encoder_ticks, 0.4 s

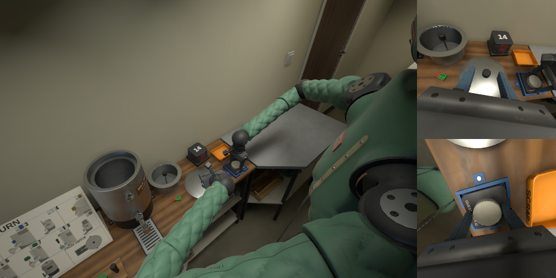R joints 38 61 -77 121 -128 75 0, 512 -283 40, 0 1 -100, 89 -45 -1, 68. L joints 66 37 -108 124 -4 -55 -97, 603 -51 164, 64 -52 -57, -63 -78 0, 50. Torso joints 857. Camera 323 519 970, 32 -67 -67, -90 -43 0
2482,2737,1175,3428,586,2903,2045,68,2793,2466,815,3464,2007,1424,942,50,857

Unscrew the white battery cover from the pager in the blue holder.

2430,2729,1237,3429,573,2928,2396,48,2793,2466,815,3464,2007,1424,942,50,858
